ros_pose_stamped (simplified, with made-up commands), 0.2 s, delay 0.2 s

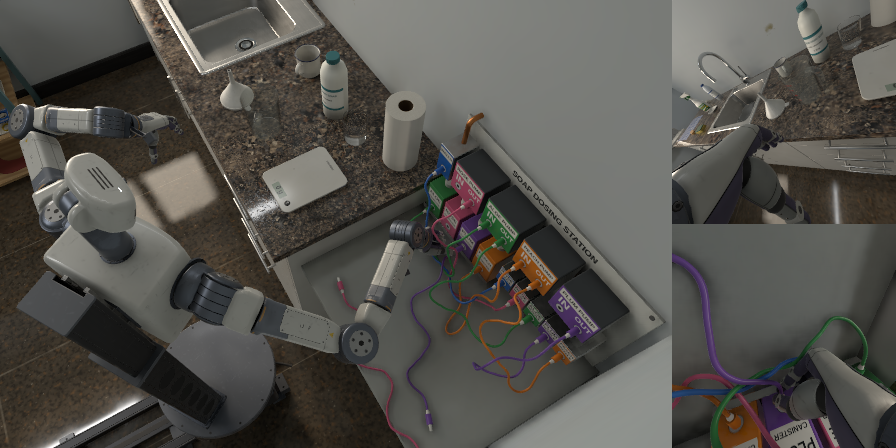R 563 -634 46, 35 -86 -37, 32 48 -81, 0, tips 16 39 125, 16 55 127, 6 43 72, -10 40 64, -21 39 58. L 401 199 272, 0 0 -100, -100 0 0, 96, tips 15 12 123, 21 -106 124, 4 -106 125, -13 -107 122, -28 -104 102. Base. Camera -152 -688 1375, 42 26 -87, 47 -88 -4
right_pose: {position: {x: 0.5630, y: -0.6338, z: 0.0460}, orientation: {x: 0.047, y: 0.827, z: -0.505, w: 0.241}}
right_gripper: {position: 0.0000}
right_thumb: {thumb_x: 0.0160, thumb_y: 0.0387, thumb_z: 0.1248}
right_index: {index_x: 0.0163, index_y: 0.0551, index_z: 0.1265}
right_middle: {middle_x: 0.0061, middle_y: 0.0433, middle_z: 0.0723}
right_ring: {ring_x: -0.0100, ring_y: 0.0400, ring_z: 0.0642}
right_little: {little_x: -0.0211, little_y: 0.0392, little_z: 0.0581}
left_pose: {position: {x: 0.4010, y: 0.1991, z: 0.2718}, orientation: {x: 0.708, y: -0.707, z: 0.000, w: 0.000}}
left_gripper: {position: 0.0960}
left_thumb: {thumb_x: 0.0151, thumb_y: 0.0120, thumb_z: 0.1231}
left_index: {index_x: 0.0211, index_y: -0.1057, index_z: 0.1242}
left_middle: {middle_x: 0.0040, middle_y: -0.1062, middle_z: 0.1253}
left_ring: {ring_x: -0.0125, ring_y: -0.1069, ring_z: 0.1215}
left_little: {little_x: -0.0281, little_y: -0.1044, little_z: 0.1022}
base: {forward: 0.0000, left: 0.0000, turn_left: 0.000}

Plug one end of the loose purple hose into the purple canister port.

right_pose: {position: {x: 0.5749, y: -0.6414, z: 0.0477}, orientation: {x: 0.047, y: 0.826, z: -0.506, w: 0.243}}
right_thumb: {thumb_x: 0.0171, thumb_y: 0.0594, thumb_z: 0.1173}
right_index: {index_x: 0.0200, index_y: 0.0362, index_z: 0.1185}
right_middle: {middle_x: 0.0061, middle_y: 0.0433, middle_z: 0.0676}
right_ring: {ring_x: -0.0100, ring_y: 0.0399, ring_z: 0.0600}
right_little: {little_x: -0.0200, little_y: 0.0392, little_z: 0.0549}
left_pose: {position: {x: 0.4018, y: 0.1985, z: 0.2716}, orientation: {x: 0.707, y: -0.707, z: 0.000, w: 0.000}}
base: {forward: -0.0001, left: 0.0000, turn_left: 0.000}
